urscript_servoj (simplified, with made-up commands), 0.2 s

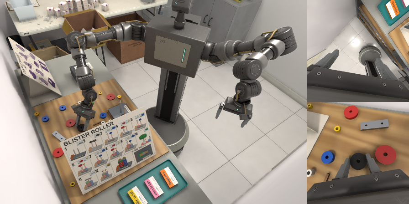R joints 95 42 -123 95 -39 -28 -39, 655 -341 30, 57 -4 -82, -7 -100 0, 47. L joints -29 140 32 103 -69 38 137, 479 415 315, 0 0 -100, 0 -100 0, 110. Torso joints 735. Base. Camera 1188 245 1090, -63 -19 -75, -37 93 8
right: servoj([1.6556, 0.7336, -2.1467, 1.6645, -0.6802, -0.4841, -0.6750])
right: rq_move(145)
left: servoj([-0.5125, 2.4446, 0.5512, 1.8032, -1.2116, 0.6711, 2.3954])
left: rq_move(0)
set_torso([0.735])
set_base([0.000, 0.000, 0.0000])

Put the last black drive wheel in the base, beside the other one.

right: servoj([1.6708, 0.7394, -2.1422, 1.6806, -0.6970, -0.4817, -0.6692])
right: rq_move(168)
left: servoj([-0.5117, 2.4439, 0.5512, 1.8044, -1.2118, 0.6707, 2.3957])
